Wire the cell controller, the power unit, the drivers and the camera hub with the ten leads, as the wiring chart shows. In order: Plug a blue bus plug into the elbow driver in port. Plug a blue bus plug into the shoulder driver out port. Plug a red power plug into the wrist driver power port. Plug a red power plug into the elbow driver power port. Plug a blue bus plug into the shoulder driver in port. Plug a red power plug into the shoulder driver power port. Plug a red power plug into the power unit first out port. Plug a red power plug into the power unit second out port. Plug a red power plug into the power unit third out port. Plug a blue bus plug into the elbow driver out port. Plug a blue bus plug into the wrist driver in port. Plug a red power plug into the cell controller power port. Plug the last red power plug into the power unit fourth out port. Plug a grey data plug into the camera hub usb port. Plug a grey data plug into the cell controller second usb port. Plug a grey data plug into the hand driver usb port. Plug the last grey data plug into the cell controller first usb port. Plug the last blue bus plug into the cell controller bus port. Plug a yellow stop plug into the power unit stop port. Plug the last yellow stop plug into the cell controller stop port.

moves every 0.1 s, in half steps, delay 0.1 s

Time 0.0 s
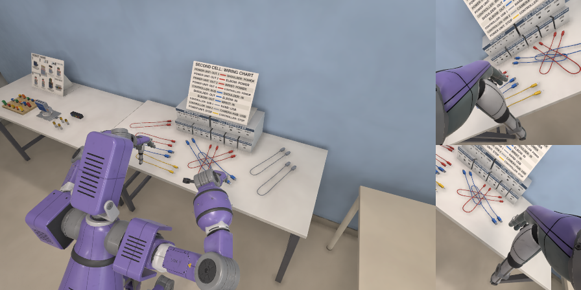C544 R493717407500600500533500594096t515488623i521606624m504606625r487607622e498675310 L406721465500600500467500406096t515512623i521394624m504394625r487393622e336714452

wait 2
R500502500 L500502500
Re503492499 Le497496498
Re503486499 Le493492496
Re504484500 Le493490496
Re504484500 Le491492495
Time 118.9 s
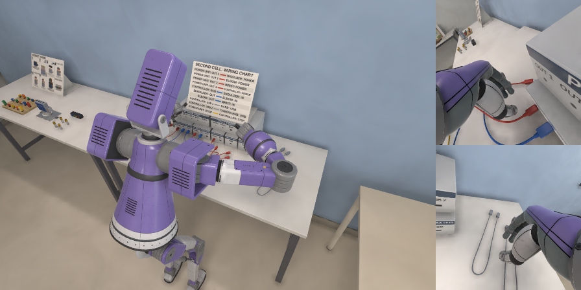C544 R548731480498600510590498544025t515526625i524567625m507567625r490540566e555679394 L412757572505599509581501442023t515472624i524434626m506434625r490460566e369711504

L445502549500536500500
L450516549502538501500e455478494
L459528545502536501500
L473534533502528501500
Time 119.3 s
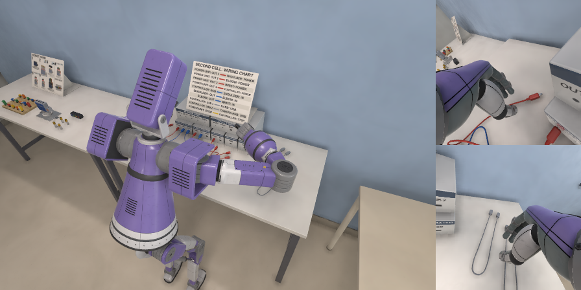C544 R548731480498600510590497544025t515526625i524567625m507567625r490540566e555679394 L401758581507599508563502422023t515472624i524434626m506434625r490460566e360707503

L484538519502522501500
L495526509503512499500
L498512503501504498500
hold
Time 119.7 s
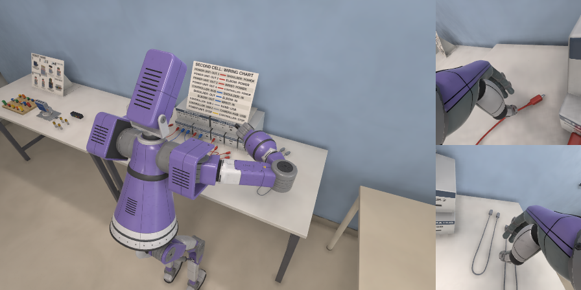C544 R548731480498600510590498544025t515526625i524567625m507567625r490540566e555679394 L398765585508599507551502414023t515472624i524434626m506434625r490460566e359708502

hold
hold
hold
L525512513500494500500
L548528524500490500500
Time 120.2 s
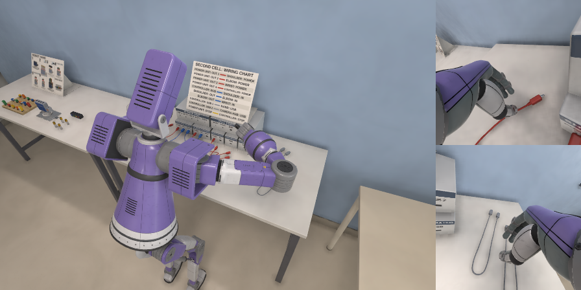C544 R548731480498600510590497544025t515526625i524567625m507567625r490540566e555679394 L399766586508599508553502415023t515472624i524434626m506434625r490460566e362708502

L550548525500492500500
L534558518
L516542507502498501500
hold
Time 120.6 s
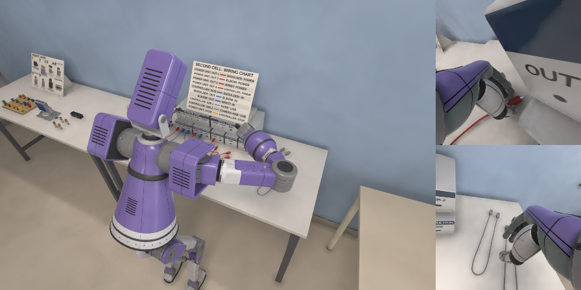C544 R548731480498600510590497544025t515526625i524567625m507567625r490540566e555679394 L407776590508599508556502417023t515472624i524434626m506434625r490460566e375712504

hold
hold
L500502500t500497500i500504500m500502500
Lt500495500i500506500m500504500
L500504500t500495500i500506500m500504500
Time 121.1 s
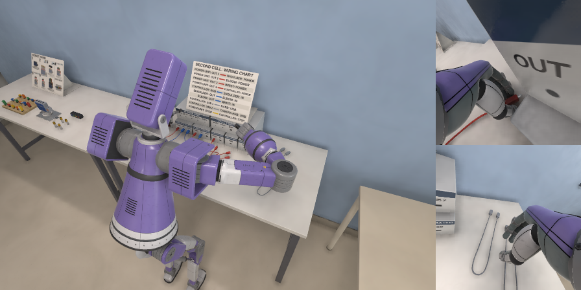C544 R548731480498600510590497544025t515526625i524567625m507567625r490540566e555679394 L407776590508599508556503417021t515471625i524436626m506435625r490460566e375713504

Lt500495500i500507500m500505501
Lt500495500m500504501
Lt500495499m500505500
Li500504499m500502499
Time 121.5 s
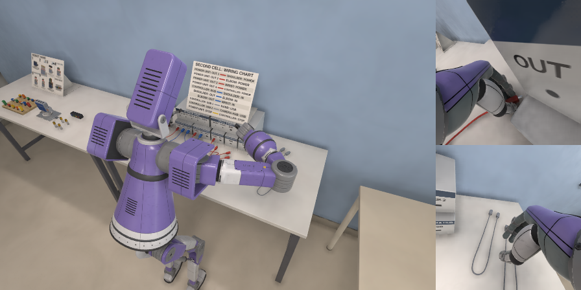C544 R548731480498600510590497544025t515526625i524567625m507567625r490540566e555679394 L407775590508599508556503417011t515467625i524442626m506440626r490460566e375712504

Lt502488496i499507497m500505497r500500498
L501504498t502480493i498511496m499508496r500500497
Lt503479492i497511495
Lt503479492m499509496r500500497
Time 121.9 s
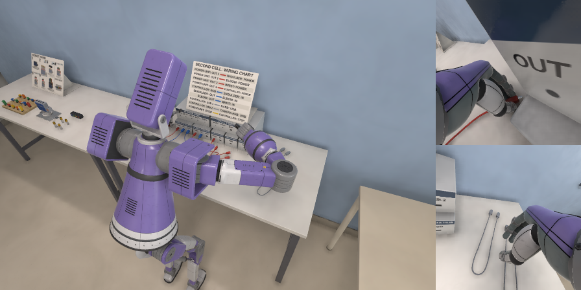C544 R548731480498600510590498544025t515526625i524567625m507567625r490540566e555679394 L407776590508599508556503417008t515465624i524443626m506441625r490460564e375713504

Lt503479492i497512495r500500497
hold
Lr500500497
hold
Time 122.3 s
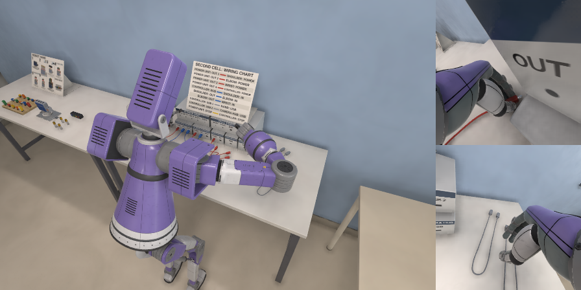C544 R548731480498600510590497544025t515526625i524567625m507567625r490540566e555679394 L407776590508599508556503417008t515465624i523443625m506441624r490460560e375713504

hold
L497492498498498499500r500499498
L491478492501494498500
L474456477507486492500
L455444459510478487500r500499499e415486479
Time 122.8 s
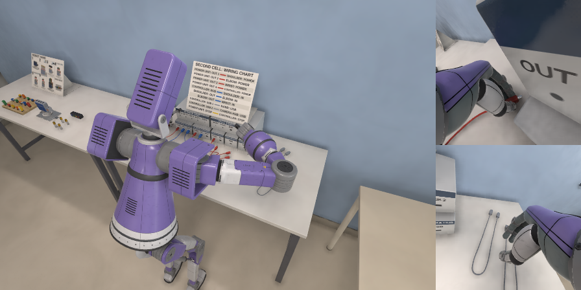C544 R548731480498600510590498544025t515526625i524567625m507567625r490540566e555679394 L406772589509599509559503419008t514465624i523443625m506441625r490459557e370712503

L441444446512474484500
L432450438513474482500
L428458434515474483500r500499499
L425464434515476486500
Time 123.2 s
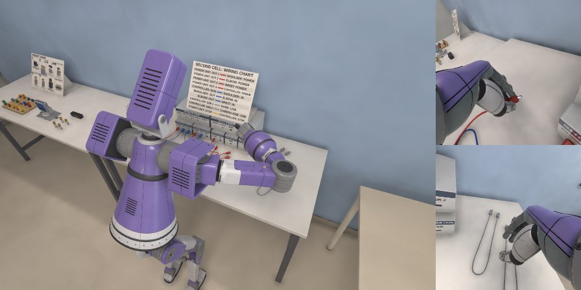C544 R548731480498600510590498544025t515526625i524567625m507567625r490540566e555679394 L394761578517596521573502432008t514465624i523443625m506442624r490458557e348708495

L421466437514476488500
L420468443511474490500e424438459
L417468453503470495500e440432471
L419472464496468500500
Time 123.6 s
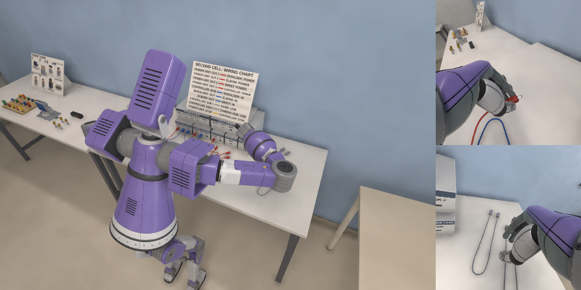C544 R548731480498600510590498544025t515526625i524567625m507567625r490540566e555679394 L377754565519592534585502447008t514465624i523443625m506442624r490457556e332696486

L429476479488468504500
L440480495483470509500
L451484508479472508500
L462488517477474507500
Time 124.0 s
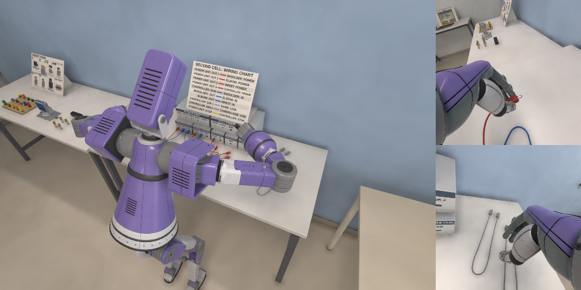C544 R548731480498600510590497544025t515526625i524567625m507567625r490540566e555679394 L362749562509595530594502467008t514465624i523443625m506442624r490457556e331692486

L472492520477474507500
L480498518478474506500
L487500513484478504500
L490502508489482503500
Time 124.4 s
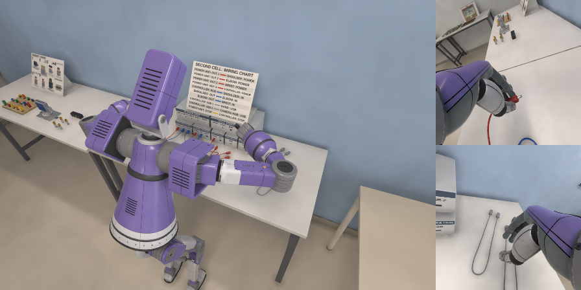C544 R548731480498600510590497544025t515526625i524567625m507567625r490540566e555679394 L356748565501599514599501485008t514465624i523443625m506442624r490457556e339698492

L495502504
hold
hold
B500499499
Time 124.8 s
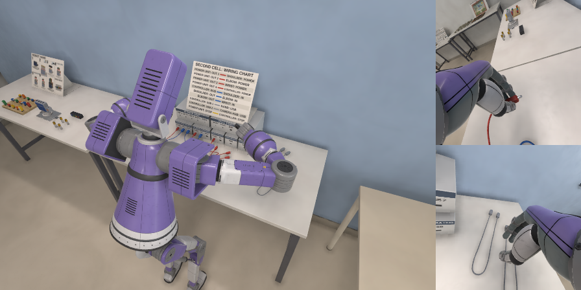C544 R548731480498600510590497544025t515526625i524567625m507567625r490540566e555679394 L356748565500599511600502491008t514465624i523443625m506442624r490457556e341699494

B498497491
B494493475
B490487458
B487483444
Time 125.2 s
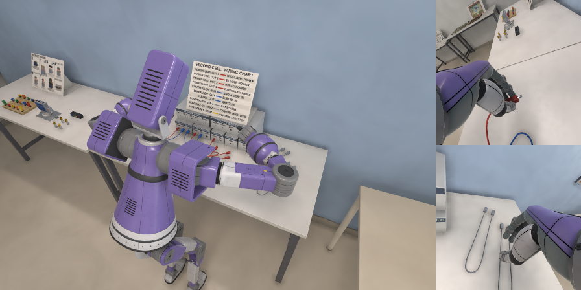C544 R554731469499600509593497537025t515526625i524567625m507567625r490540566e556679383 L368749567500599511599501484008t514465624i523443625m506442624r490457556e349699496

B485481436
B484480434
B484481435
B486483443
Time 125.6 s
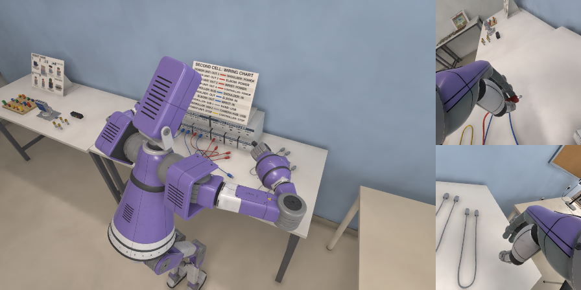C544 R568731434501600510598497519025t515526625i524567625m507567625r490540566e553679349 L404748566502599511594502465008t514465624i523443625m506442624r490457556e371699500

B490487457
B494492474
hold
hold
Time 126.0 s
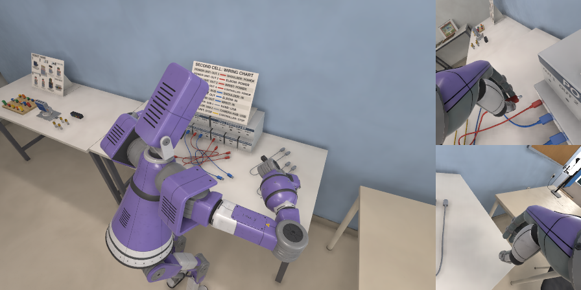C544 R572731417501599510599498510025t515526625i524567625m507567625r490540566e549679333 L420748562503599511590502457008t514465624i523443625m506442624r490457556e382699500

hold
hold
hold
hold
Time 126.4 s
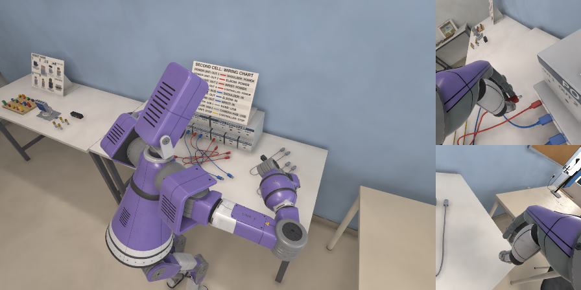C544 R572731418501600510599498511025t515526625i524567625m507567625r490540566e549679334 L419748563503599511590502457008t514465624i523443625m506442624r490457556e381699500

hold
L499492497
L499488497
L501496498
L503506502
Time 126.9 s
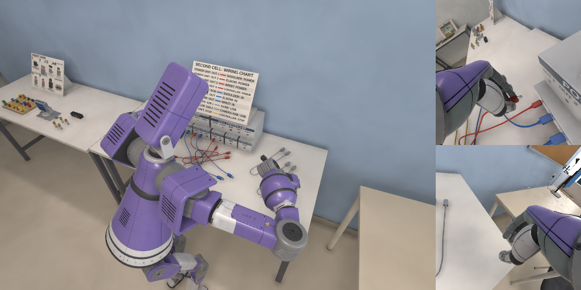C544 R572731417502600510599497510025t515526625i524567625m507567625r490540566e549679334 L420747562503599511590502457008t514465624i523443625m506442624r490457556e381699500

L503508502
L502504501
hold
hold
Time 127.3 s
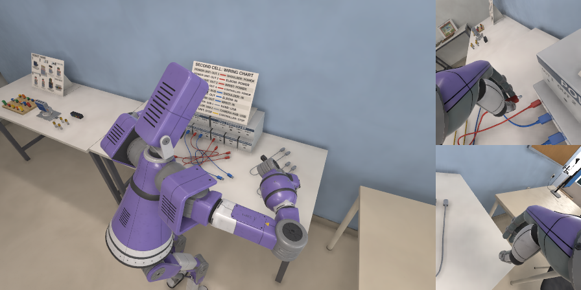C544 R572731417502600510599497510025t515526625i524567625m507567625r490540566e549679334 L420748563503599511590502457008t514465624i523443625m506442624r490457556e382699500

L510500527500496500500
L520500552500494500500
L526500555500494500500
L522500546500496500500
